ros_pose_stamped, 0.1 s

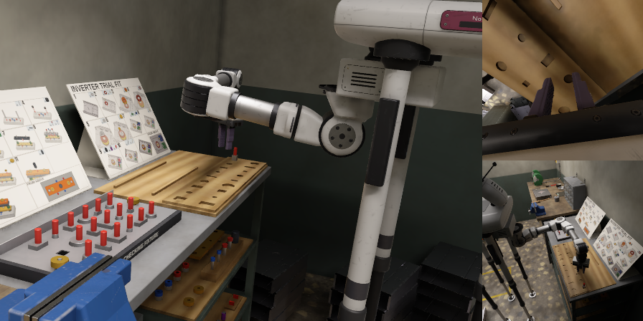R 689 -266 949, 0 0 -100, 92 -39 0, 30. Camera -30 1107 1294, 42 -87 -25, -89 -45 9
pose: {position: {x: 0.6890, y: -0.2665, z: 0.9491}, orientation: {x: -0.833, y: -0.554, z: 0.001, w: 0.001}}
gripper: {position: 0.0300}

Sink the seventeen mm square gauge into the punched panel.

pose: {position: {x: 0.6918, y: -0.3220, z: 0.9500}, orientation: {x: -0.828, y: -0.561, z: 0.002, w: -0.005}}
